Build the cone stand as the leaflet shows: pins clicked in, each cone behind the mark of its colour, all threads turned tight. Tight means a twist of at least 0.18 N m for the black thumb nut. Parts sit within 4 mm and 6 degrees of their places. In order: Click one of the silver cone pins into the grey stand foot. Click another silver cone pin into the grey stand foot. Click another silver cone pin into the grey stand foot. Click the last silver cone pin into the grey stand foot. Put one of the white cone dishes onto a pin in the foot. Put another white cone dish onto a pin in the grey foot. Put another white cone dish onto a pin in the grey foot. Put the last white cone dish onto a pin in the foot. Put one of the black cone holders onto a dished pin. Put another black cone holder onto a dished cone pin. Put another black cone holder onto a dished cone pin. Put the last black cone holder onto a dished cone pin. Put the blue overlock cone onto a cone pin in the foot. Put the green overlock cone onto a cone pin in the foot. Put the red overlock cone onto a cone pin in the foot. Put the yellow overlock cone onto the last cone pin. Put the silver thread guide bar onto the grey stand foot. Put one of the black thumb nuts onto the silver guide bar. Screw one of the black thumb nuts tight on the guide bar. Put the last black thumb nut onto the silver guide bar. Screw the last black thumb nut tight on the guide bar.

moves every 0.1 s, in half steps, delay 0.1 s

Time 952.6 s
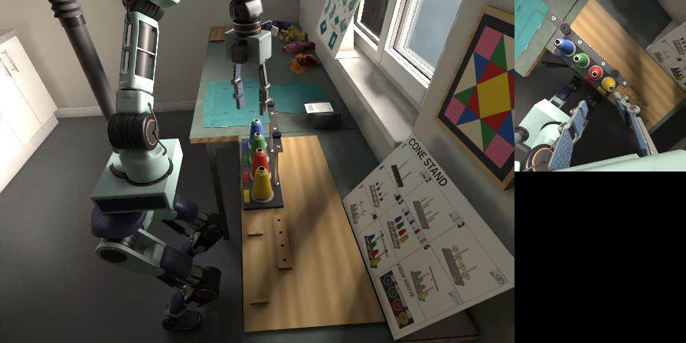C543 R496598422500600500586500449060e425545472

hold
hold
hold
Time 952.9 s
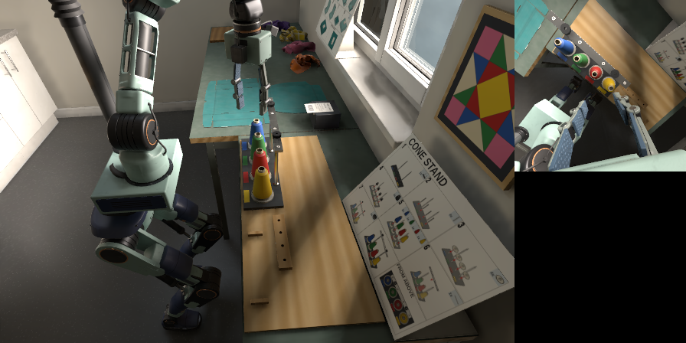C543 R496598422500600500586500449060e425545472

done
